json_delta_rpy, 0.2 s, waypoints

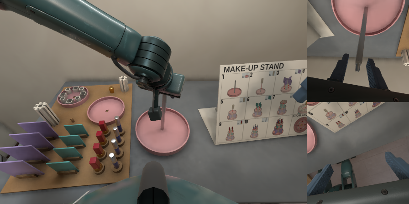R 302 -351 319, -1 -1 -100, -16 -99 1, 110. L 440 -38 213, 53 -21 -82, 37 93 0, 38. Base. Camera 111 0 498, 71 0 -70, 0 -100 0

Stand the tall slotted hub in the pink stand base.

{"right": {"position": {"x": -0.2, "y": 0.0, "z": 0.5}}, "left": {"position": {"x": 0.0, "y": 5.0, "z": 37.0}, "rotation": {"roll": 0.1, "pitch": 0.0, "yaw": 0.0}}, "base": {"forward": 0.1, "left": 0.0, "turn_left": 0.0}}
